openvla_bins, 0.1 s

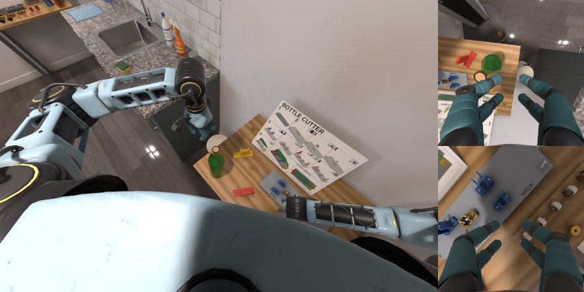R 313 306 655, 28 46 84, -10 88 -46, 34, tips 19 -25 131, 19 25 131, -19 25 131, -19 -25 131. L -64 -53 530, 0 44 90, -73 -61 30, 26, tips 18 21 131, 19 -21 131, -19 -21 131, -19 20 131. Base. Camera 804, 0 -45 -89

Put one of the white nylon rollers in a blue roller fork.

131 139 123 123 147 149 78 128 128 128 128 128 128 128 128 128 128 128 128 128 128 128 128 128 128 58 128 128 128 128 128 128 128 128 128 128 128 128 128 128 128
